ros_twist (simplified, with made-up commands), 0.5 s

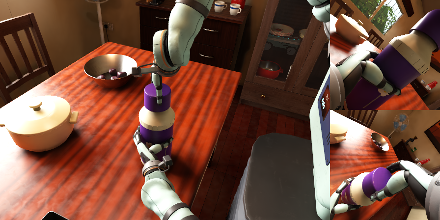R 450 -114 283, 0 0 -100, 54 -84 0, 72, tips 13 -3 105, 18 81 105, 3 81 106. L 446 -104 128, -5 -100 3, -100 5 0, 81, tips 13 11 103, 18 -98 98, 4 -99 101. Base. Camera 227 407 674, 28 -73 -63, -92 -38 4

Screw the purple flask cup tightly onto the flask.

right_twist: {linear: {x: -0.001, y: -0.001, z: 0.000}, angular: {x: 0.00, y: 0.00, z: -0.01}}
right_gripper: {position: 0.081}
right_thumb: {thumb_x: -0.001, thumb_y: -0.025, thumb_z: -0.009}
right_index: {index_x: 0.000, index_y: 0.027, index_z: -0.006}
right_middle: {middle_x: 0.000, middle_y: 0.026, middle_z: -0.004}
left_twist: {linear: {x: 0.000, y: -0.001, z: 0.000}, angular: {x: 0.00, y: 0.00, z: 0.00}}
left_gripper: {position: 0.081}
left_thumb: {thumb_x: 0.000, thumb_y: 0.000, thumb_z: 0.000}
left_index: {index_x: 0.000, index_y: 0.000, index_z: 0.000}
left_middle: {middle_x: 0.000, middle_y: 0.000, middle_z: 0.000}
cmd_vel: {linear: {x: 0.000, y: 0.000}, angular: {z: 0.000}}
